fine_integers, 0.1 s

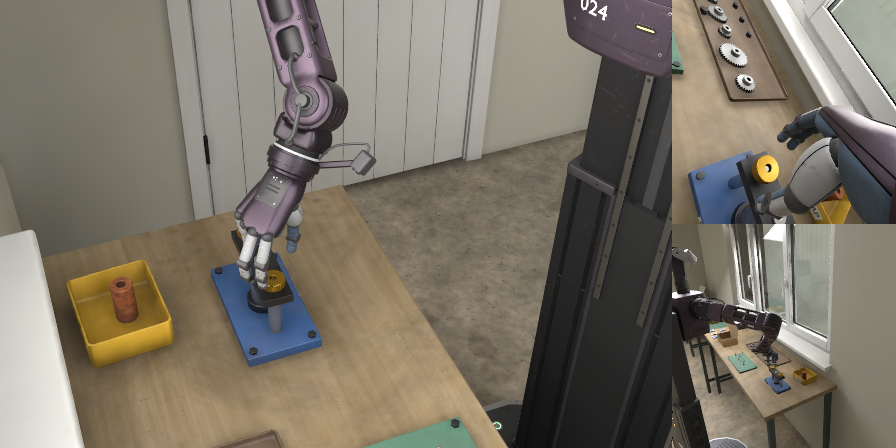R 401 -240 134, 2 -3 -100, 98 20 2, 58, tips 11 4 104, 21 74 106, 5 75 105, -9 35 50, -18 34 46. Base. Camera 929 441 939, -51 -55 -65, -73 68 0
40075,-24043,13374,19592,24089,-142,5805,1074,353,10441,2106,7383,10574,516,7452,10535,-854,3491,5015,-1802,3393,4571,0,0,0

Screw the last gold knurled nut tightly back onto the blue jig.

37796,-23980,16302,16777,23932,-1245,6208,1187,119,10436,2006,7579,10524,515,7745,10521,-857,3436,5329,-1805,3340,4866,-3,-7,-2
